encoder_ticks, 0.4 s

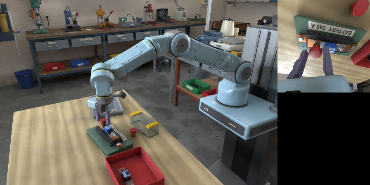R joints 2 60 3 52 -25 81 -56, 744 -13 931, 0 1 -100, -55 84 1, 40. Torso joints 527. Base. Camera 945 729 1399, -38 -82 -42, -90 43 -2
2073,2730,2077,2641,1763,2965,1407,40,527,0,0,2048

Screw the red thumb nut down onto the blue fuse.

2135,2713,2192,2690,1664,2935,893,40,527,0,0,2048
